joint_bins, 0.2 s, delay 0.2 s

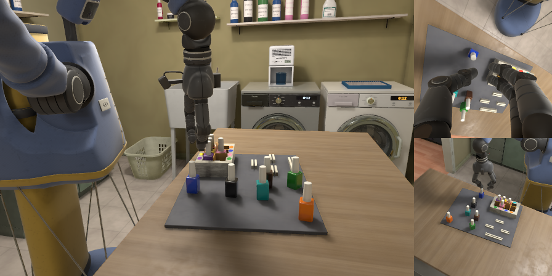R joints 1 124 9 127 -69 39 39, 498 -473 136, -2 14 -99, -15 98 14, 21, tips 0 -22 176, 15 22 178, -15 21 178. Torso joints 487. Base. Camera 505 -1176 348, 1 96 -29, 100 -3 -3

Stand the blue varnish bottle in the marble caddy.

127 127 127 128 128 126 125 35 128 128 128 128 128 128 128 128 128 128 128 128 128
